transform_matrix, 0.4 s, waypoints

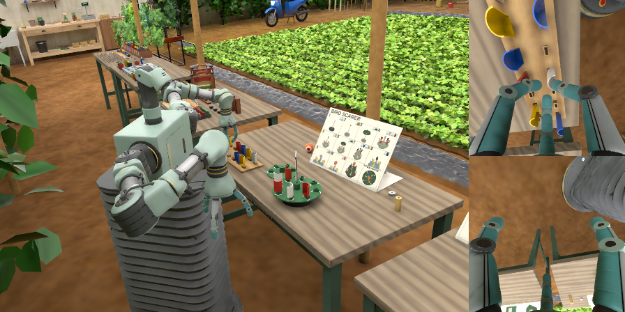R 368 -289 278, 1 0 -100, -1 100 0, 142, tips 0 -82 147, 71 41 147, -71 41 147. L 66 668 112, 1 0 -100, -44 -90 0, 20, tips 0 18 147, 16 -9 147, -16 -9 146. Base. Camera 744 -1220 942, -30 86 -42, 95 29 -9
right matrix: -1.000 -0.009 0.009 0.368 -0.009 1.000 -0.002 -0.289 -0.009 -0.002 -1.000 0.278; gripper: 0.142; thumb: 0.000 -0.082 0.147; index: 0.071 0.041 0.147; middle: -0.071 0.041 0.147
left matrix: 0.898 -0.439 0.006 0.066 -0.439 -0.898 -0.001 0.668 0.006 -0.002 -1.000 0.112; gripper: 0.020; thumb: 0.000 0.018 0.147; index: 0.016 -0.009 0.147; middle: -0.016 -0.009 0.146
base: 0.000 0.000 0.000

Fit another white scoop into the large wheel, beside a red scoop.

right matrix: -1.000 -0.009 0.007 0.368 -0.009 1.000 -0.001 -0.289 -0.007 -0.001 -1.000 0.278
left matrix: 0.898 -0.440 0.003 0.058 -0.440 -0.898 0.003 0.676 0.001 -0.004 -1.000 0.105; gripper: 0.021; thumb: 0.000 0.018 0.146; index: 0.015 -0.009 0.146
